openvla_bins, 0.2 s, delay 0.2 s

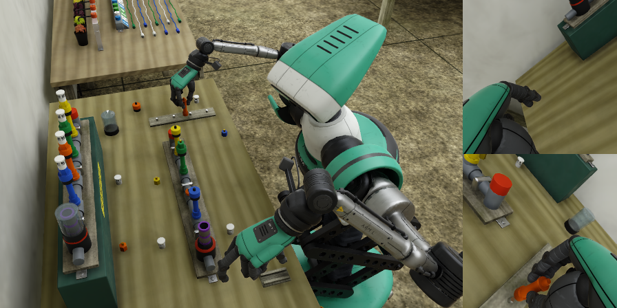R -172 -186 1623, -2 76 65, -81 37 -46, 10, tips 15 32 124, 24 56 126, 7 58 125, -10 40 66, -21 39 60. L 43 215 853, 1 75 67, 96 -18 19, 96, tips 15 12 123, 24 -105 124, 6 -106 125, -10 -40 66, -21 -39 59. Base. Camera 1001, -1 -75 -67

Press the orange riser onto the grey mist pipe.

128 128 128 128 128 128 0 129 136 126 127 123 127 127 128 127 128 128 127 128 128 127 128 128 128 128 128 128 255 128 128 128 128 128 128 128 128 128 128 128 128 128 128 128 128 128 128
